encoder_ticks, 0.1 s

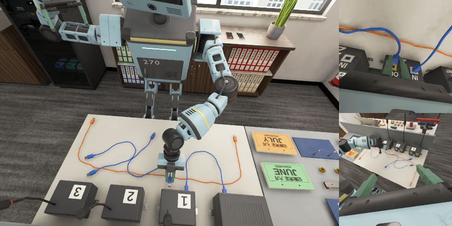R joints 50 88 46 128 -55 94 20, 283 -333 521, 64 44 -63, 58 -82 2, 110. L joints 108 16 -106 66 -114 57 -117, 683 108 56, 45 1 -89, -1 100 1, 15. Torso joints 428. Base. Camera 910 99 789, -64 -2 -77, -8 100 3
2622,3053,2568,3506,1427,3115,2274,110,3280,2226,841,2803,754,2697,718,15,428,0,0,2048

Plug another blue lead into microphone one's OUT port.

2622,3053,2569,3506,1427,3115,2274,110,3271,2203,849,2740,774,2685,673,0,428,0,0,2048
